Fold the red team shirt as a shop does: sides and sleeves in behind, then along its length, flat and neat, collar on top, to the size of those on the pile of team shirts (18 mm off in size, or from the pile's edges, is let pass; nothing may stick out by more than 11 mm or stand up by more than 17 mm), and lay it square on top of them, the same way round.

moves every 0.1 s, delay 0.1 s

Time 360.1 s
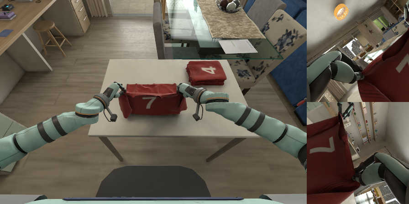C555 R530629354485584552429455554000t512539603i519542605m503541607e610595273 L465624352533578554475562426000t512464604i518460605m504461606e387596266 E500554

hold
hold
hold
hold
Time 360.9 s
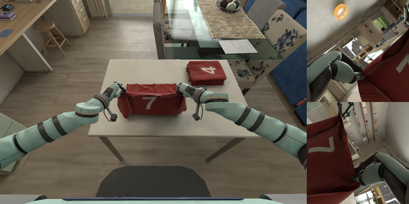C555 R530629354485584552429455554000t512539603i519542605m503541607e610595273 L465625352533578554475562426000t512464604i518460605m504461606e387596266 E500554

hold
hold
hold
hold
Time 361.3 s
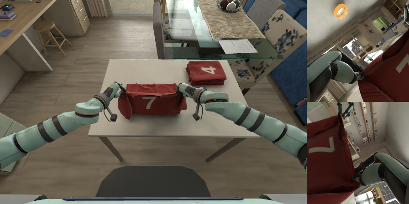C555 R530629354485584552429455554000t512539603i519542605m503541607e610595273 L465625352533578554475562426000t512464604i518460605m504461606e387596266 E500554

hold
hold
R500497500 L500496501
R500494502500501501500 L500494502500499499500
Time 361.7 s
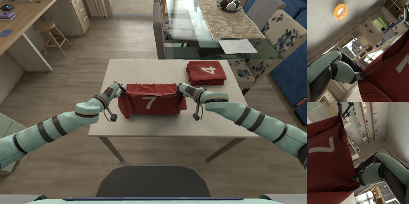C555 R530629354485584552429455554000t512539603i519542605m503541607e610595273 L465625352533578554475562426000t512464604i518460605m504461606e387595266 E500554

R500491504 L500491504
R500488506499502501500 L500488506499499499500
R500485508499503502500 L500485508499498499500
R500482509499503503500 L500482511499498499500
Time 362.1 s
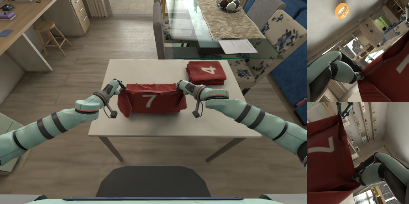C555 R530626356485585551431454556000t512539603i519542605m503540607e610594275 L465621355533578554477562425000t512464604i518460605m504461606e387594268 E500554

R500480511499503503500 L500480512499498498500
R501480512499503503500 L499479513499497498500
R501479512500503503500 L500478513499497498500
R500479512499504502500 L500478513499497498500
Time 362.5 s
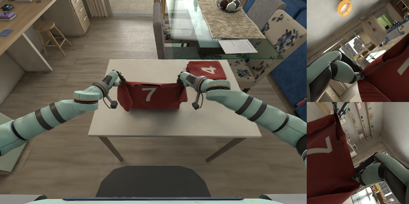C555 R530618362484585550436452560000t512539603i519542605m503540607e609591279 L465614360533578554481561423000t512464604i518460605m504461606e388590273 E500554

R500479512499504502500 L500479513500497498500e502488514
R500479513499504503500 L500479513500497498500
R500479513499503503500 L499479513499497497500
R500479513500503503500 L500479513499498497500
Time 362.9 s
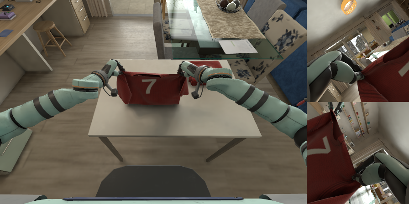C555 R530610368484585550441451564000t512539603i519542606m503541606e608588283 L465605367533577554487561422000t512464604i518460605m504461606e388585279 E500554

R500479513500504503500 L500479514499497498500
R501480512499504503500 L500479514499497498500
R501480513499504503500 L500479513499497498500
R500479513499503502500 L500479513499497498500
